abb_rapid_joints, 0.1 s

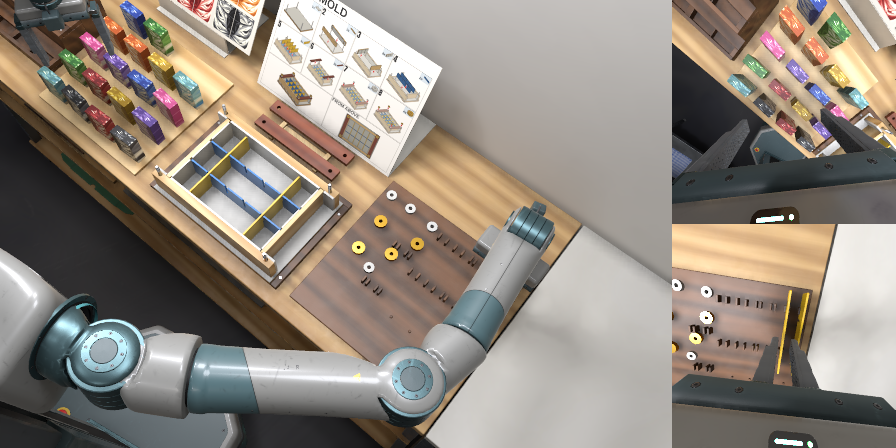R joints 82 70 -86 64 -91 86 6, 581 -701 114, 0 0 -100, -21 -98 0, 21. L joints 91 51 -82 103 -87 98 -87, 599 305 223, 0 0 -100, 64 -76 0, 128. Torso joints 758. Camera 45 -619 1379, 36 19 -91, 47 -88 0
T_ROB_R: MoveAbsJ [81.9,69.9,-85.6,63.7,-91.2,85.7,5.7], vmax, fine, tool0;
T_ROB_R: g_MoveTo 20.8;
T_ROB_L: MoveAbsJ [91.2,50.8,-82.2,102.9,-87.2,98.2,-87.5], vmax, fine, tool0;
T_ROB_L: g_MoveTo 128.0;
Set_torso [758.0];

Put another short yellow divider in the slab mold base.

T_ROB_R: MoveAbsJ [79.2,69.3,-86.0,62.9,-90.7,82.6,5.5], vmax, fine, tool0;
